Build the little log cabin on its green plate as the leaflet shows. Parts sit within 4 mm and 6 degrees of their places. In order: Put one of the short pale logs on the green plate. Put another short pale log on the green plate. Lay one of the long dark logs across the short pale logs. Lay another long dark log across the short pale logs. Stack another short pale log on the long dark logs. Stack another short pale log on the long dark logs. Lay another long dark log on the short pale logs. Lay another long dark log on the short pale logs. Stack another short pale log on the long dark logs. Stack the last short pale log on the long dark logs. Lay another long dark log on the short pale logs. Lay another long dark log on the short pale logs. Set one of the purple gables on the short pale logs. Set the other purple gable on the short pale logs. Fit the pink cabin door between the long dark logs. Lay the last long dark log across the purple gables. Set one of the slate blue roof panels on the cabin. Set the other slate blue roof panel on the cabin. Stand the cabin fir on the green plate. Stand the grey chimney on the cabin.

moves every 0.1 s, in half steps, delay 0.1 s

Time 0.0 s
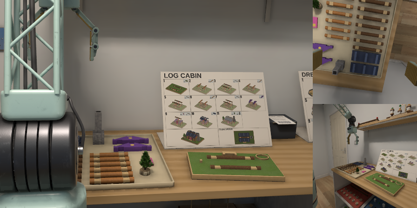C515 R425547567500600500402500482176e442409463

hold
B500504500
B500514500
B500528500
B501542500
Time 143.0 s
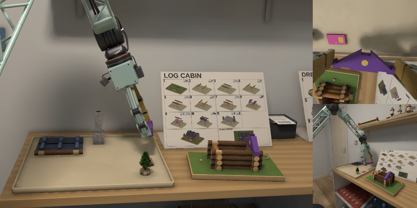C515 R493606585541591499491505599135e433447504

R518492483484466488500
R519492482484466488500
R518494483484466488500
R518494483484466488500
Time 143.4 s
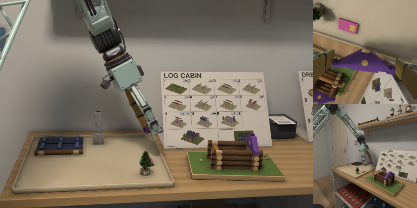C515 R497604582548588500466518592135e432445502

R518492483482468487500
R519492485479468487500
R521494486479468487500
R521494486479468487500
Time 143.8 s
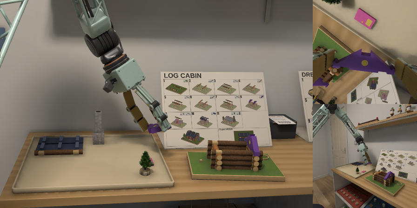C515 R501603578555584502447533578135e431445501

R521494486479468487500
R519494485479470487500
R521494486481472488500
R514496491487482491500
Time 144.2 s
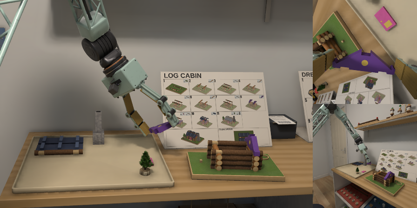C515 R505602575561579503435548558135e431444500

hold
hold
hold
R508498497490488496500
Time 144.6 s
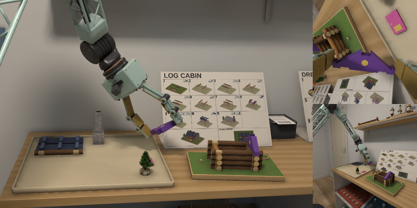C515 R506602574563577503433552553135e431444501

R516496491481476491500
R522494487477470487500
R522494487477472487500
R522494487475472486500
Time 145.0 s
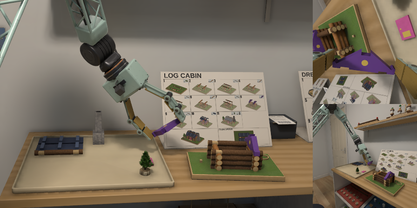C515 R510601573567574504429562533135e432444501

R523496489474472487500
R522496490472474486500
R522496490472474486500
R522496490474474484500
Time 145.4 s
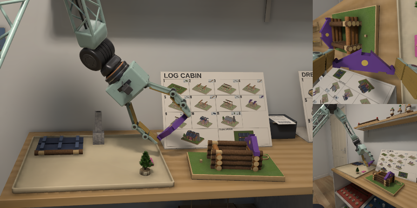C515 R515600570573569505431572506135e432445502

R523496489472476486500
R524498492472476486500
R524498492470478486500
R522498493471478485500
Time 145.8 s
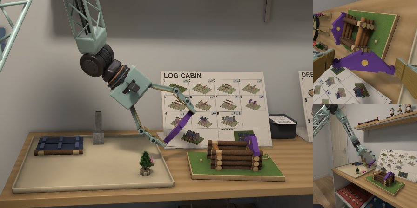C515 R520599568578562505440577478135e434447504

R524496494470478486500
R524496494470478486500
R525498493470478486500
R524498494470480486500
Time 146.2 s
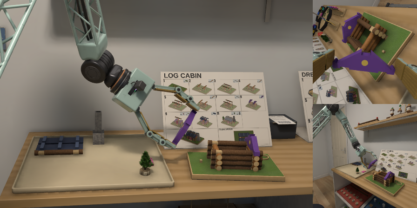C515 R525598567583556505453574452135e436449506

R524498494468480485500
R524498494468482485500
R525498493468482485500
R524498494467482486500
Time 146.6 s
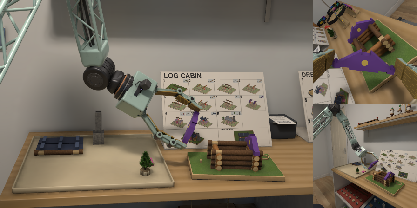C515 R530598566587549506469564430135e438453509

R524500494467484486500
R525500496467484486500
R524500497465484485500
R524500497465486485500
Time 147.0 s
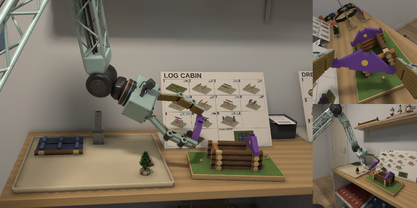C515 R535598565591542506484547413135e441456513

R525502496465486485500
R528502496467488486500
R531504496465488485500
R538508494465490485500
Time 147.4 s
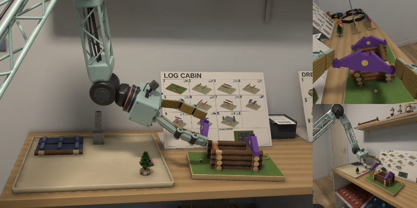C515 R540598564594535505496524403135e445461517

R543512491467492486500
R535518491475496491500
R524522494486498495500
R512520495494500497500
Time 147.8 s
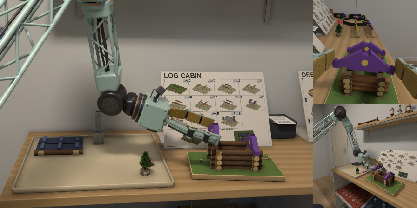C515 R548601562596528503502503400135e451468521

R508514497496500499500
R504506498
R501504499
hold
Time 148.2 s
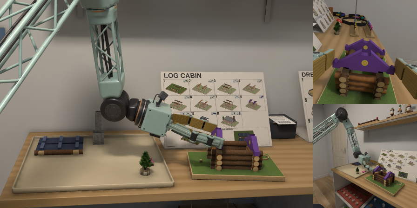C515 R550604562596528502502500400135e452470522

hold
hold
R501508501
R501516501501500499500
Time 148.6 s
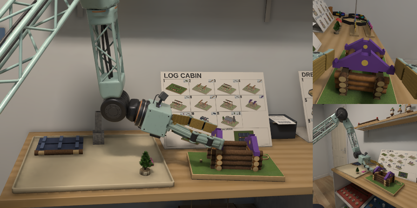C515 R550604562596528502502500400135e452470522

R500518500
R500514500500500497500
R500508500
R501506501500500494500
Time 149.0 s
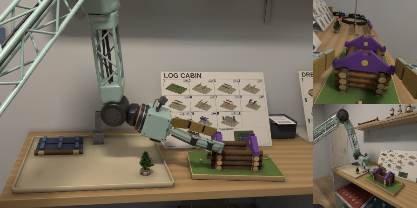C515 R550608562596526502502500400135e453473525

R499504499499500486500
R497508500500500479500
R496506499500502482500
hold
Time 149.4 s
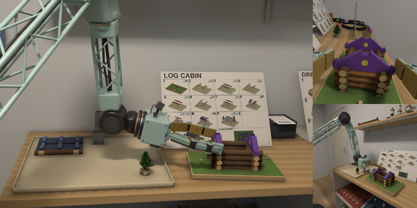C515 R550609562599516502502500400135e454481531

R500500500500500497500
hold
hold
R500500500500500500510
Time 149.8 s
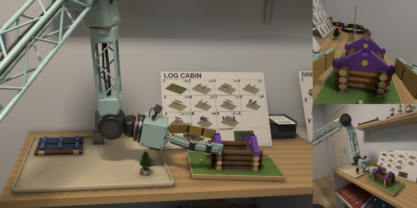C515 R549609562599515502502500400135e454482531

R500500500500500500507
hold
hold
hold
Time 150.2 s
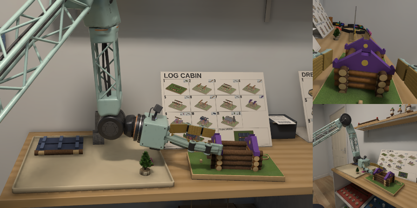C515 R549609562599515502502500400142e454482531

hold
R486490498
R469478499503500500500
R453474501510502504500
R452480503522506509500
R460490502530508511500
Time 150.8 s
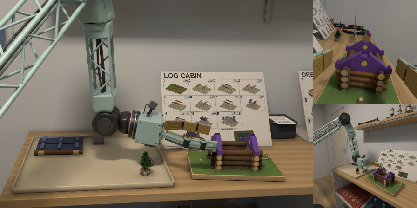C515 R543605562599517503502505400142e447476530

R472496502535510512500
R482502502537512512500
R485500502537514512500
R487500502535514512500
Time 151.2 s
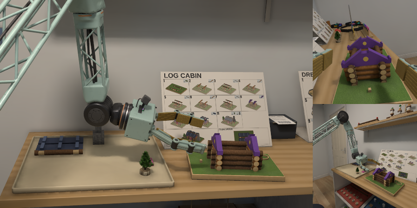C515 R537604562597524501493531405142e443471527

R486500501535516512500
R486502501535516512500
R486500504536516511500
R487500502534516509500
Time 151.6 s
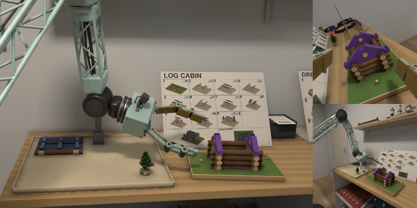C515 R534604562595532497480553418142e440467524

R487502502533518511500
R486502501533518511500
R486500501534518509500
R487500502533520508500
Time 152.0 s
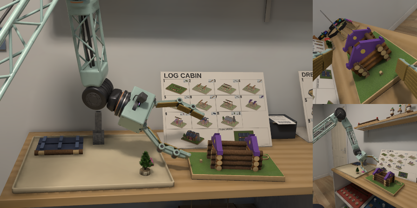C515 R531604563592539494466570437142e438463521

R487502502532520510460
R487502502532522510460
R486500501533522508460
R486502504533522508500
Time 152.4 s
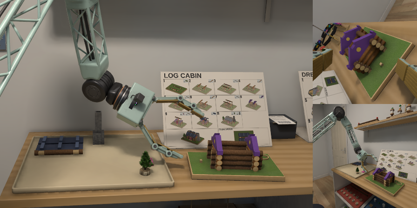C515 R528605563588546490454580461138e437461519

R487500502532522507460
R487502502530524508460
R486502501530524508460
R486502501530526505460
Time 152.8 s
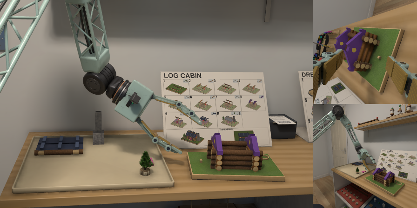C515 R525605564584553487446583489089e436458517

R486500501530526505460
R486502504529526507473
R487500502529528507500
R486502504527528506500
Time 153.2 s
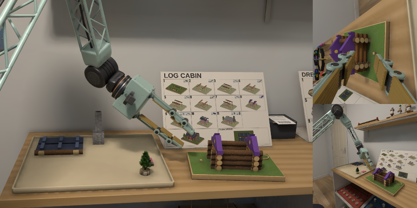C515 R522605564579559484443580518040e436457515

R486500501526528504500
R486500501526528504500
R487502502526530504500
R487502502526532504500
